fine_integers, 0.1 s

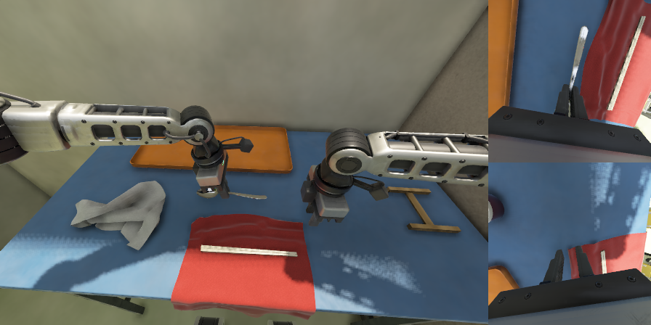R 352 -154 57, 0 0 -100, -100 2 0, 24. L 408 67 63, -3 -19 -98, -100 1 3, 5. Base. Camera 121 4 467, 70 3 -71, 4 -100 0
35241,-15372,5737,22034,-22384,-86,2379,40841,6737,6250,20996,-21072,1685,540,0,0,0

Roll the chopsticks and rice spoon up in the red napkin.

35251,-15334,5717,22036,-22386,-90,2379,35902,4713,6187,20976,-21176,1763,0,-13,1,0
